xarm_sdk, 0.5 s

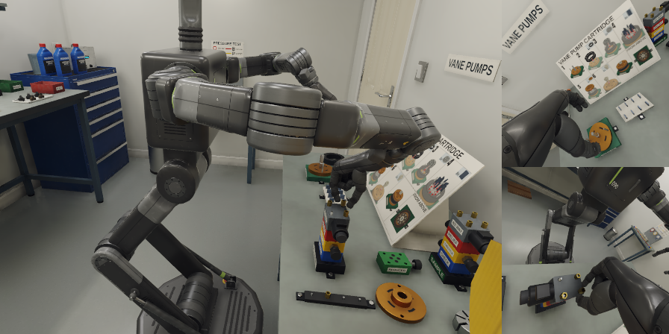R 423 -231 173, 1 1 -100, -75 66 0, 8, tips 16 31 125, 16 63 125, 6 44 74, -10 40 66, -22 39 60. L 414 190 247, 0 0 -100, -100 2 0, 72, tips 15 -3 125, 23 -90 126, 6 -91 126, -10 -40 66, -22 -39 59. Base. Camera 245 -865 530, -7 91 -41, 99 9 4
right.set_servo_cartesian([423.2, -231.4, 172.9, 179.8, 0.6, -131.3])
right.set_gripper_position(69)
right.move_thumb(15.6, 30.6, 124.6)
right.move_index(15.6, 63.2, 125.4)
right.move_middle(6.1, 43.6, 74.0)
right.move_ring(-10.1, 40.2, 66.2)
right.move_little(-21.6, 38.8, 59.7)
left.set_servo_cartesian([414.0, 189.5, 246.9, -179.8, 0.0, -91.0])
left.set_gripper_position(642)
left.move_thumb(14.8, -2.9, 124.6)
left.move_index(23.3, -90.3, 125.6)
left.move_middle(5.9, -90.5, 125.6)
left.move_ring(-10.0, -40.1, 65.9)
left.move_little(-21.5, -39.3, 59.1)
base.move(0.0, 0.0, 0.0)

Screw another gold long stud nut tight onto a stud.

right.set_servo_cartesian([422.5, -230.4, 172.8, 180.2, 0.1, -67.1])
right.set_gripper_position(76)
right.move_thumb(15.3, 30.0, 124.7)
right.move_index(15.0, 63.5, 125.2)
right.move_middle(5.7, 43.7, 73.3)
right.move_ring(-10.1, 39.9, 65.4)
right.move_little(-21.3, 38.8, 59.9)
left.set_servo_cartesian([413.5, 190.2, 246.9, -179.8, 0.0, -91.0])
left.set_gripper_position(643)
left.move_thumb(14.9, -2.3, 124.5)
left.move_index(23.3, -90.6, 125.6)
left.move_middle(5.9, -90.7, 125.7)
left.move_ring(-10.1, -40.0, 65.7)
left.move_little(-21.0, -39.4, 58.9)
base.move(-0.2, 0.0, 0.0)
